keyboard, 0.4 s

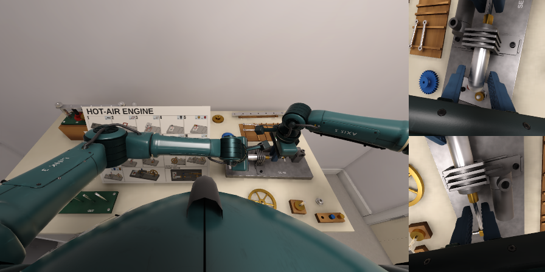R 267 508 324, 4 100 1, 2 -1 100, 15. L 161 516 325, 44 81 39, -3 45 -89, 36. Base. Head 0 50. Camera 594, 0 77 64, 100 0 0

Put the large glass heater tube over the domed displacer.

R> r40 L> a17 r31 s15
